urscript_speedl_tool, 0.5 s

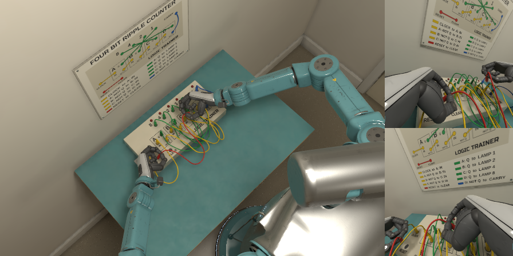R -32 1238 551, -60 57 -56, -68 0 73, 0, tips 18 39 106, 19 53 108, 6 44 64. L -109 1279 423, 63 50 59, 69 0 -73, 0, tips 18 -38 106, 19 -53 107, 7 -45 63. Base. Camera 1387, 0 93 38, 100 0 0

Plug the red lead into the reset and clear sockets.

speedl(in_tool([0.000, 0.000, 0.000, 0.00, 0.00, 0.00]), a=5) # right
rq_move(255) # right
set_thumb([0.000, 0.000, 0.000]) # right
set_index([0.000, 0.000, 0.000]) # right
set_middle([0.000, 0.000, 0.000]) # right
speedl(in_tool([-0.034, 0.000, 0.030, 0.01, 0.01, 0.01]), a=5) # left
rq_move(255) # left
set_thumb([0.000, 0.000, 0.000]) # left
set_index([0.000, 0.000, 0.000]) # left
set_middle([0.000, 0.000, 0.000]) # left
set_base([0.000, 0.000, 0.000])
